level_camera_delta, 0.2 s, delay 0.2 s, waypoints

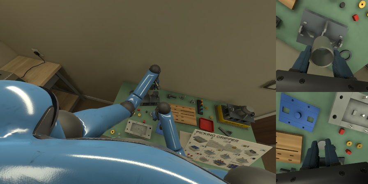R 141 740 223, -1 100 4, -98 0 -18, 18. L 111 705 474, 0 100 1, -98 0 -21, 50. Base. Camera 902, 0 85 53, 100 0 0

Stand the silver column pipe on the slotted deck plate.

R499499500500500500500 L501512496500500500490 B500500500
